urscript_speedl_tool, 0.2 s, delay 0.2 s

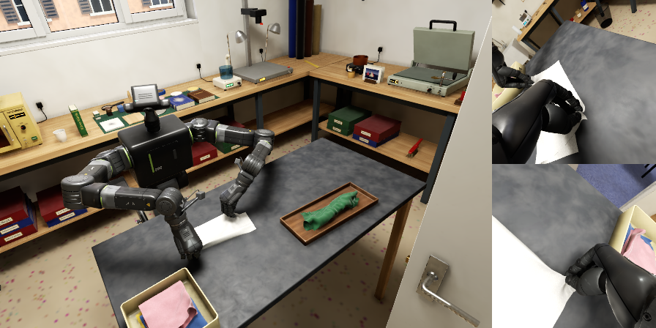R -240 792 696, -13 94 31, 56 33 -76, 0, tips 19 44 124, 23 54 127, 8 49 126, -12 47 121, -27 49 109. L -124 808 904, -2 100 -3, 89 3 46, 0, tips 17 -44 123, 25 -54 125, 4 -51 125, -13 -49 121, -27 -51 109. Base. Camera 823, -4 54 84, 100 8 0

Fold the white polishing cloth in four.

speedl(in_tool([0.000, 0.000, 0.000, 0.00, 0.00, 0.00]), a=5) # right
rq_move(255) # right
set_thumb([0.000, 0.000, 0.000]) # right
set_index([0.000, 0.000, 0.000]) # right
set_middle([0.000, 0.000, 0.000]) # right
set_ring([0.000, 0.000, 0.000]) # right
set_little([0.000, 0.000, 0.000]) # right
speedl(in_tool([0.000, 0.000, -0.003, 0.00, 0.00, 0.00]), a=5) # left
rq_move(255) # left
set_thumb([0.001, -0.005, -0.005]) # left
set_index([0.001, 0.001, -0.008]) # left
set_middle([0.002, 0.005, -0.003]) # left
set_ring([0.000, 0.000, 0.000]) # left
set_little([0.000, 0.000, 0.000]) # left
set_base([0.000, 0.000, 0.00])
